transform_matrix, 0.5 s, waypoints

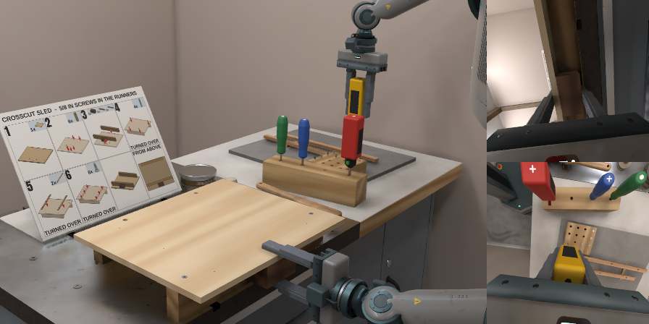R 320 -657 196, 1 2 -100, 86 -51 0, 42. L 464 -29 42, 85 -53 0, 0 0 -100, 60. Base. Camera 310 1064 624, 18 -93 -32, -98 -19 1
right matrix: 0.506 0.862 0.011 0.320 0.862 -0.506 0.019 -0.657 0.022 0.000 -1.000 0.196; gripper: 0.042
left matrix: -0.527 0.000 0.850 0.464 -0.850 0.000 -0.527 -0.029 0.001 -1.000 0.000 0.042; gripper: 0.060
base: 0.000 0.000 0.000

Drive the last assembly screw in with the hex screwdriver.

right matrix: 0.752 0.659 0.013 0.322 0.659 -0.752 0.017 -0.653 0.022 -0.004 -1.000 0.185; gripper: 0.032
left matrix: -0.528 -0.001 0.849 0.464 -0.849 0.001 -0.528 -0.029 0.000 -1.000 -0.001 0.043; gripper: 0.020
